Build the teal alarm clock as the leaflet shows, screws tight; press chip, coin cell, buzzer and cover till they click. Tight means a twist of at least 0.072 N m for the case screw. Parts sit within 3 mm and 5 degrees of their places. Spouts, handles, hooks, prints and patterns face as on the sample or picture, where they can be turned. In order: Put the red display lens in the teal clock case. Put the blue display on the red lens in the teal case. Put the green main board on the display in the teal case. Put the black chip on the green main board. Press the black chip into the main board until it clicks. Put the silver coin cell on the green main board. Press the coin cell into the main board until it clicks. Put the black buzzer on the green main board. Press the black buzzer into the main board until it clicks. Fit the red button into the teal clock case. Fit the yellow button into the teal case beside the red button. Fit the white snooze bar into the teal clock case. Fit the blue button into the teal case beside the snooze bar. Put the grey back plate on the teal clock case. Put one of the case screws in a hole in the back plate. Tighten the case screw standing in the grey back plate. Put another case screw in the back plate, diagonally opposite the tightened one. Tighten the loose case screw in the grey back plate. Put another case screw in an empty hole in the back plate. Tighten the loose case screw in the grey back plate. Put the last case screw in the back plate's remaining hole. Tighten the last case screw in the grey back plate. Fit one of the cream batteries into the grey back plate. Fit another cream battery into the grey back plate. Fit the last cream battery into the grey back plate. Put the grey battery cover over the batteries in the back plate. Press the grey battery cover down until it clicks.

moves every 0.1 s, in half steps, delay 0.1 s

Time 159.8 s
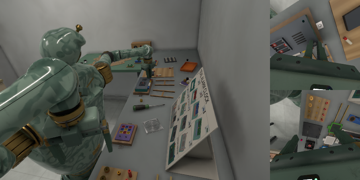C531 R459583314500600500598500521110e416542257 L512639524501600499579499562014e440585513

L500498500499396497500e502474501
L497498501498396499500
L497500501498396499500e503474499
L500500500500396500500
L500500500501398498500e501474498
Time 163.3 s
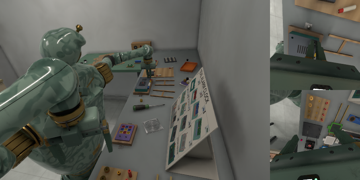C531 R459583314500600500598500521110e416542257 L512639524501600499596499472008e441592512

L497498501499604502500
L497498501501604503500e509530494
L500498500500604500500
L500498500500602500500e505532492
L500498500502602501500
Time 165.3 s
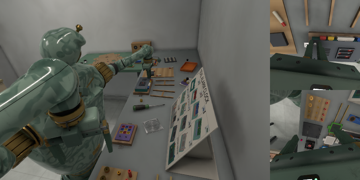C531 R459583314500600500598500521110e416542257 L512639524501600499457500410014e445607509

L499500502499396497500
L500500500498394499500e495470508
L500500500500394500500
L500498500501398498500e496472507
L498498499501396498500
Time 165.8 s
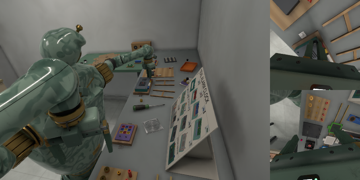C531 R459583314500600500598500521110e416542257 L512639524501600499562499421014e442598511

L498500499499396497500e497474505
L499500502498396499500
L499500502500396500500e498476503
L500500500501396498500
L500498500501394498500e496474502
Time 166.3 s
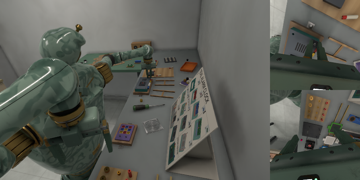C531 R459583314500600500598500521110e416542257 L512639524501600499600499510014e441590512

L498498499498396499500
L500500500498396499500e499472502
L500500500501396498500
L498498499501396498500e502476501
L498500499498394499500
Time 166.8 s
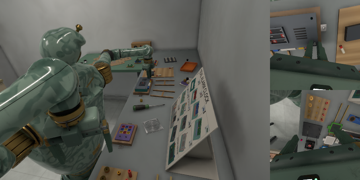C531 R459583314500600500598500521110e416542257 L512639524501600500545500589014e441582513

L499500502498394499500e503474499
L499498502499396497500
L498500499499396497500e503478499
L498500499500394500500
L500500500500396500500
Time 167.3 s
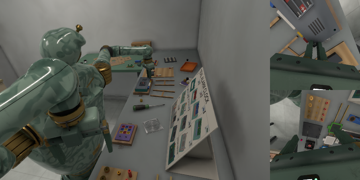C531 R459583314500600500598500521110e416542257 L512639524501600499448502586014e441575513

L500500500499396497500e504476498
L500500500499396497500
L499500502500420500500
L500500500500462500500
L500500500
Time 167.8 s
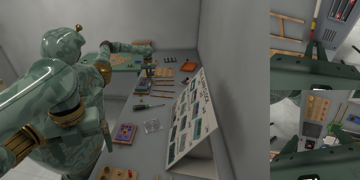C531 R459583314500600500598500521110e416542257 L512639524501600499402501520014e443567512

hold
L499500502500500500486
hold
hold
hold
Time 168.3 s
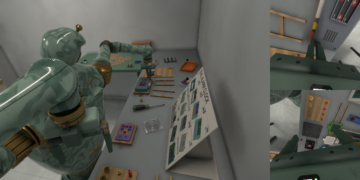C531 R459583314500600500598500521110e416542257 L512639524501600499401501516008e443567512

L500500500500524500500e496514502
L500500500500568500500
L500500500500596500500e493528503
L500500500502602501500
L500500500502604501500e498532503
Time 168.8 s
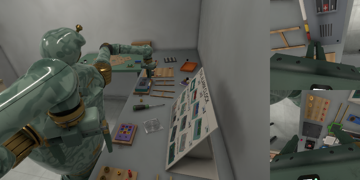C531 R459583314500600500598500521110e416542257 L512639524502600499423502564008e442571512

L497500501501604503500
L499500502501606503500e499528502
L500498500502606501500
L500498500500606500500e497528501
L499500502500604500500
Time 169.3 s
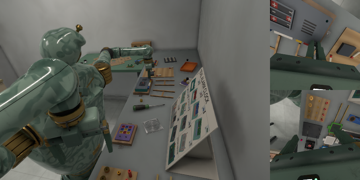C531 R459583314500600500598500521110e416542257 L512639524501600499513501599008e441578513

L499498502502604501500e498530499
L499498502502604501500
L500498500502606501500e497528498
L499498502502606501500
L499500502502604501500e504528498
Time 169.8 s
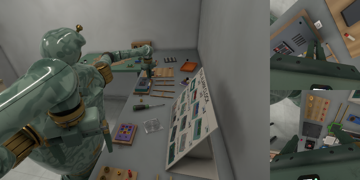C531 R459583314500600500598500521110e416542257 L512639524501600498591500542008e440586513

L499500502502604501500
L500498500502606501500e502528497
L500498500502606501500e504532498
L499498502500604500500
L499498502500604500500e506530494
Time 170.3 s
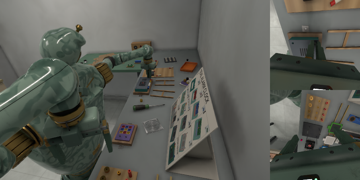C531 R459583314500600500598500521110e416542257 L512639524501600499584498446008e441594512

L499498502502604501500
L500498500502604501500e512530493
L500498500500606500500
L500498500500606500500e511534490
L499498502502606501500
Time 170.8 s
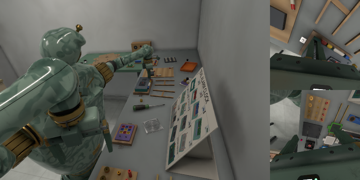C531 R459583314500600500598500521110e416542257 L512639524501600499500499400008e443602510

L500498500501606503500e514530490
L499498502499582502500
L499500502500538500500
hold
hold
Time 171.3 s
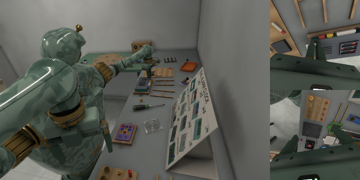C531 R459583314500600500598500521110e416542257 L512639524501600499437500422008e446609508

L499498502
L499498502500498500510
hold
hold
L500498500500500500500
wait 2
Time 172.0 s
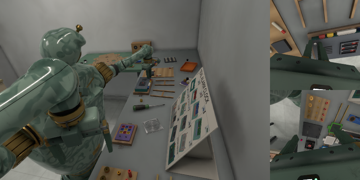C531 R459583314500600500598500521110e416542257 L512639524501600499437500422018e446608508

L498500499
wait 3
L500488500
L500476500
L500474500500496500500
L500478500500490500500
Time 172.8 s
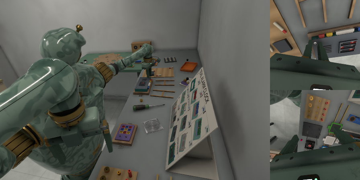C531 R459583314500600500598500521110e416542257 L512637524501600499437500422018e446606509

L500478500501470498500
L500480500501448498500
L500482500501438498500e496474507
L500482500501438498500e494476506
L500482500498440499500e494474506
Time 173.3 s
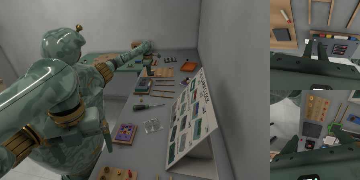C531 R459583314500600500598500521110e416542257 L512631524501600500469501405018e445599511

L500482500498442499500e494474506
L499488502501464498500
hold
hold
L498500499
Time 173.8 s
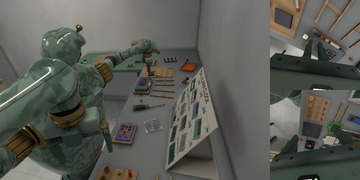C531 R459583314500600500598500521110e416542257 L512628524502600500508500400018e444594512

hold
Le494482501
Le490462505
Le490454505
Le491456503
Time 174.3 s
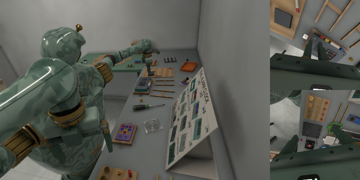C531 R459583314500600500598500521110e416542257 L512628524502600500508500400018e442590512

Le492454502
L499500502e494450501
Le496450500
Le495448497
Le500450496
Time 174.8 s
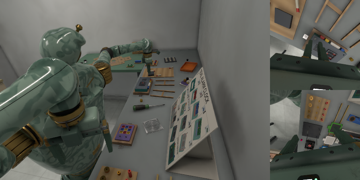C531 R459583314500600500598500521110e416542257 L512628524501600500508500400018e440577513

Le502464497
hold
hold
hold
L502486497500484500500
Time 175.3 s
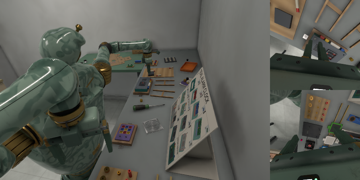C531 R459583314500600500598500521110e416542257 L512627524502600500508500400018e440569512

L507472490500466500500
L526468471498448499500
L546474451498434499503
L561486435500426500500
L566494428499424497500
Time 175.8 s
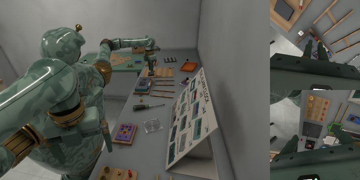C531 R459583314500600500598500521110e416542257 L516622520502600500537499407019e446563511

L566498428499426497500
L566500428498428499500
L567502426498428499500
L566500428499426497500
L567500426499424497500
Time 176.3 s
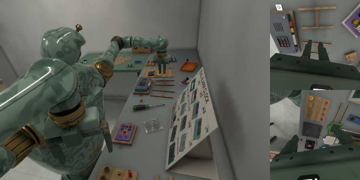C531 R459583314500600500598500521110e416542257 L536621498500600500592500460021e465562509

L567500426499426497500
L567502426498424499500
L566502428498424499500e598630444
L568500427501426498500
L569494423502426497500
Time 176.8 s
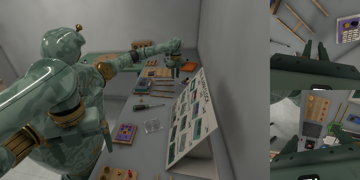C531 R459583315500600500598500521110e416542257 L555621478500600499595501530021e489587500

L569494423502424497500e573506431
L567496426501426498500e567492429
L567500429501428498500
L566508428501430498500
L558528435502450497500
